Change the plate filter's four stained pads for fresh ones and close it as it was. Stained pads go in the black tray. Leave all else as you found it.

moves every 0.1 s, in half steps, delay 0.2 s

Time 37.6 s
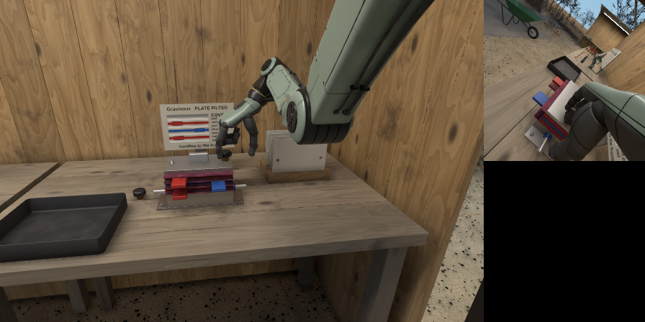C522 R497570439499600501403500476051t520509648i520607650m508552590r487548580e535527367

R514500538
R499498548
R485500556i495500500
R471502550i494508500
R462502530i495513500
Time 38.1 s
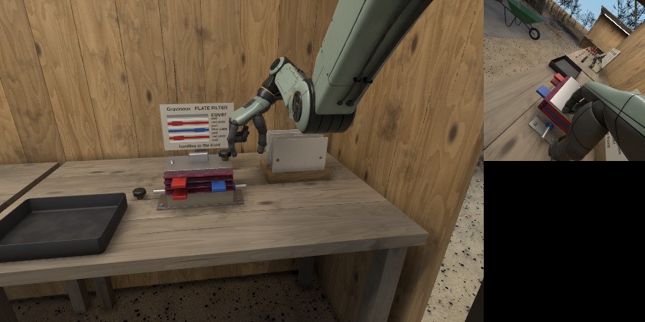C522 R502569447499600500403499475044t520509648i522591650m508552590r487548580e536520375

R462502502500502498500i497515499
R468502474i499515499
R481500454i499513499
R497500436i500509499
R515500440i502498500
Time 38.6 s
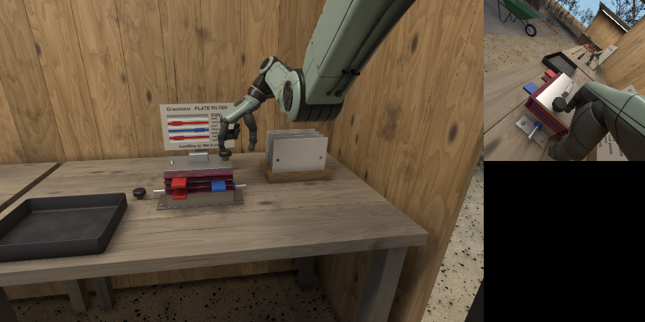C522 R494570449500600500403500478054t520509648i516612649m508552590r487548580e533520375

R529500454i503492501
R532500478i503489502
R532502504i502490502
R522502524i501491501
R508500538i500492501
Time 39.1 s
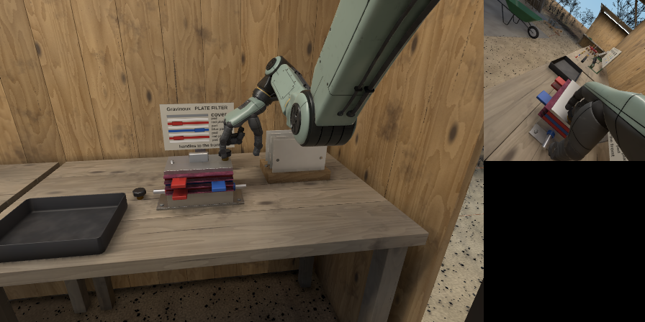C522 R500570440500600500403500476052t520509648i520608650m508552590r487548580e536527368

R495498548i498494500
R483500558i496496500
R469502550i495505500
R460504526i495512500
R462502496i495514499
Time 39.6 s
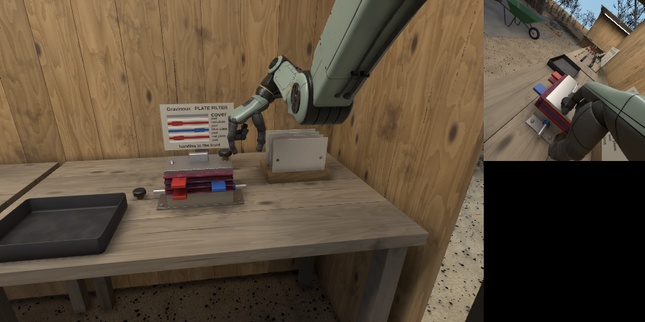C522 R500569451500600499403500475043t520509648i522591650m508552590r487548580e535518378

R470500468i496515499
R485500450i498515499
R499502432i499513499
R517500432
R531498454i502492501
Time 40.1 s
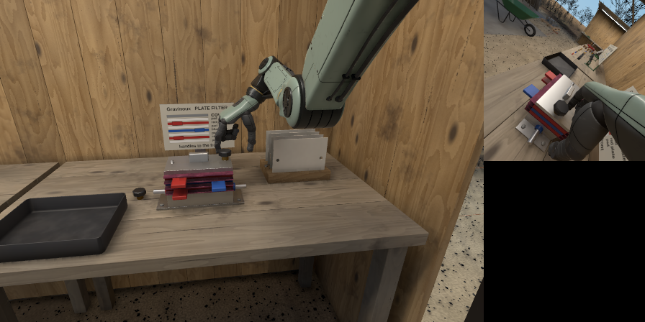C522 R494569445500600500403500478056t520509648i516616648m508552590r487548580e533523372

R534500482i503489501
R530504510i502490501
R520502530i501492501
R506498542i499493501
R510498544i497496500
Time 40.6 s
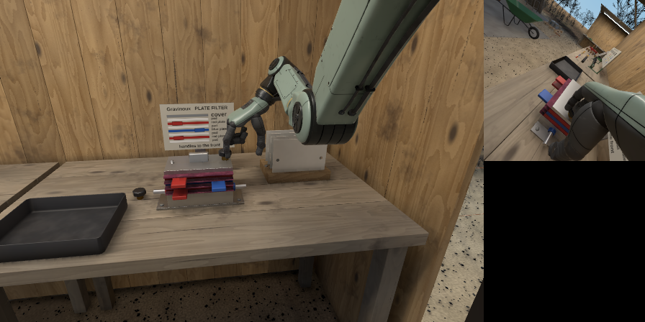C522 R502569441500600499403500475050t520509648i523604650m508552590r487548580e536525369

R526500538i497502500
R524502534i497505500
R500502538i499503500
R474498536i500503500
R454498525i500502500
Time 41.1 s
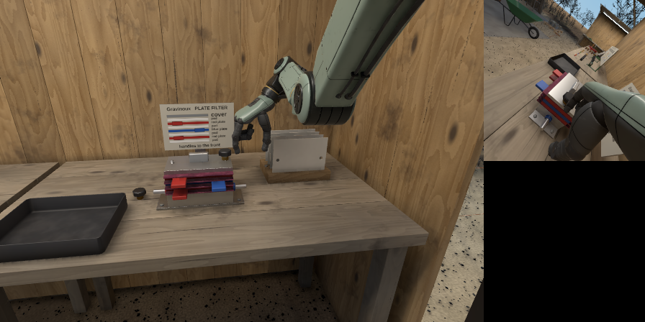C522 R505569452500600499403500476049t520509648i519601650m508552590r487548580e538517379

R446500511
R446500497
R450498479
R458498464
R473500454
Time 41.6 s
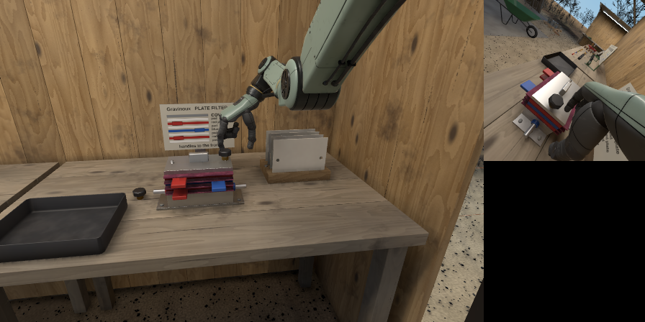C522 R492569453500600500403500476049t520509648i519603650m508552590r487548580e531515381

R489504452
R500504464
R504502484
R502500496
hold
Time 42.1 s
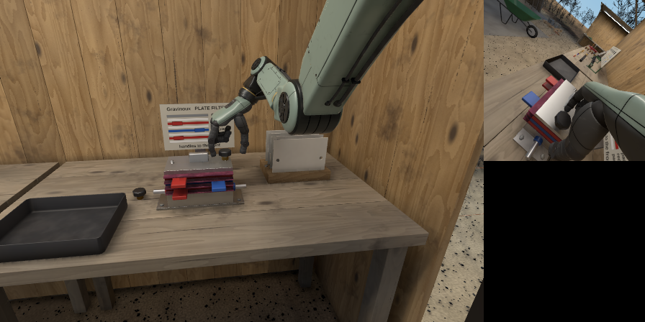C522 R488570443500600500403500476049t520509648i519603650m508552590r487548580e530523371

hold
R514498494
R528496484500504500500
R536498472500520500500
R536500462500536500500
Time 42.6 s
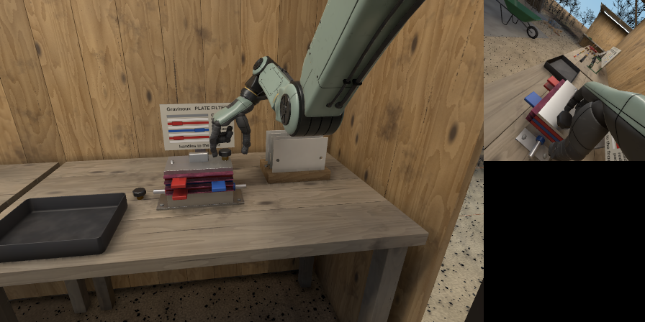C522 R491569442500600500403500477050t520509648i519604650m508552590r487548580e532525370

R534500462500548500500i501495500
R526500474500554500500i501494500
R518502490500558500500i500495500
R514502508500558500500
R510502524500558500500
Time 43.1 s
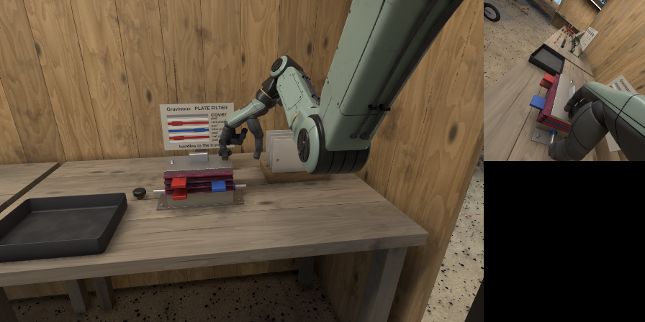C522 R499569434500600500402500522049t520509648i522603650m508552590r487548580e537537351

R504502532500560498500i497503499
R488504526500560498500i496511499
R470504512500560498500i496515499
R452504491500558498500i497516500
R438502477502556498500i499514500
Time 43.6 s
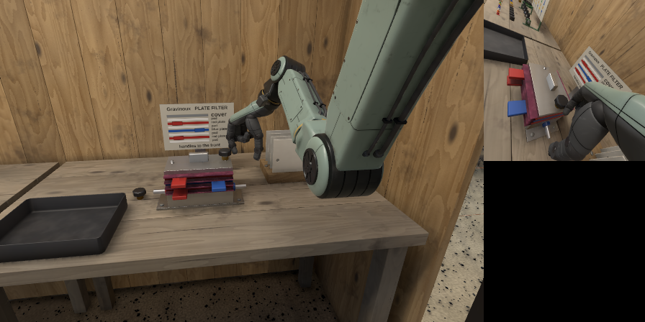C522 R499569439500600499429500571046t520509648i518596649m508552590r487548580e536541341

R428502465500552500500
R428502461500552500500
R438500463500552500500i503491502
R458500468500554498500i503487502
R480500476500556498500i502488501
